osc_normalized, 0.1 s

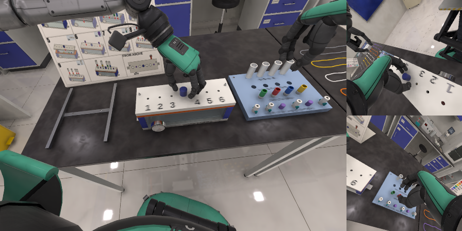R 509 -143 1014, 0 -1 -100, 94 33 -1, 23, tips 15 28 124, 23 66 125, 6 66 125, -10 40 66, -21 40 60. L 432 95 935, 0 -3 -100, 17 98 -3, 36, tips 15 -21 124, 24 -72 125, 7 -73 125, -10 -40 66, -22 -40 59. Base. Head 17 46. Camera 154 24 1231, 52 21 -83, 29 -96 -5

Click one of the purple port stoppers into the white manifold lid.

[0.003, -0.025, -0.034, 0.000, 0.001, 0.042, 0.56, 0.000, 0.006, 0.000, 0.000, -0.007, 0.000, -0.005, -0.011, 0.000, 0.000, 0.000, 0.000, 0.000, 0.000, 0.000, 0.000, 0.006, 0.047, 0.000, 0.000, 0.000, 0.25, 0.000, 0.000, 0.000, 0.000, 0.000, 0.000, 0.000, 0.000, 0.000, 0.000, 0.000, 0.000, 0.000, 0.000, 0.000, 0.000, 0.000, 0.000, 0.000, 0.000]
